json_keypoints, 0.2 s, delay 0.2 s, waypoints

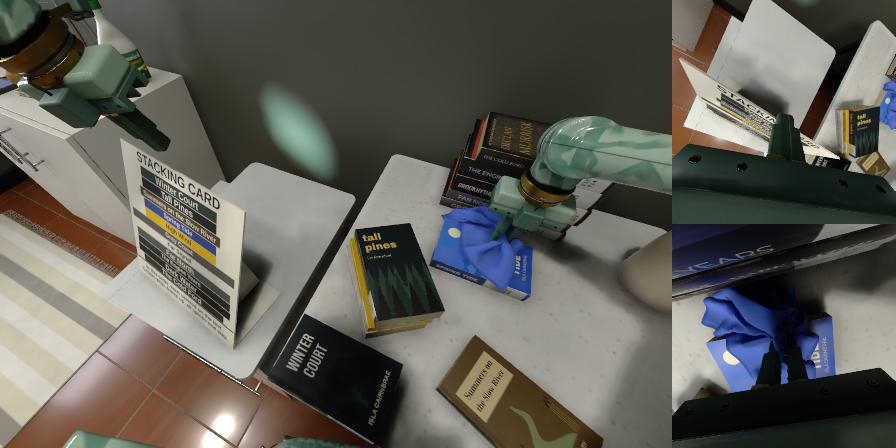R 559 -262 800, 1 0 -100, -29 -96 -1, 9. L 491 310 1004, 29 -20 -93, -6 -98 20, 0. Base. Head 9 52. Camera 199 11 1235, 61 9 -78, 15 -99 0
{"right": {"points": [557.2, -262.4, 920.3, 563.1, -248.3, 800.4, 554.7, -275.9, 800.2]}, "left": {"points": [455.7, 334.2, 1116.3, 490.3, 300.0, 1006.1, 491.5, 319.5, 1002.2]}, "base": [0.0, 0.0, 0.000], "head": [0.150, 0.900]}

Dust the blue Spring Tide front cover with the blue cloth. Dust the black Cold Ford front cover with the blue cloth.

{"right": {"points": [502.7, -293.9, 917.5, 507.1, -282.0, 797.5, 499.8, -305.9, 797.5]}, "left": {"points": [455.8, 333.7, 1116.6, 490.3, 300.0, 1006.2, 491.3, 319.6, 1002.4]}, "base": [0.2, 0.1, 0.000], "head": [0.141, 0.899]}
